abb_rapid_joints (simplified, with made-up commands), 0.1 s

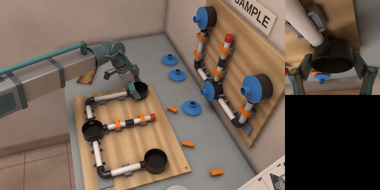R joints -29 82 112 112 -20 -67 54, 736 290 889, 40 -15 -91, 34 94 0, 79. Torso joints 696. Base. Camera 525 -455 1662, 20 66 -72, 96 -28 1
MoveAbsJ [-28.5,82.3,111.7,111.8,-20.3,-66.5,54.0], v10, fine, tool0;
g_MoveTo 79.0;
Set_torso [696.4];
Set_base [0.0,0.0,0.0];

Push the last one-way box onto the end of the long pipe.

g_MoveTo 90.7;
Set_base [-0.1,0.0,0.0];
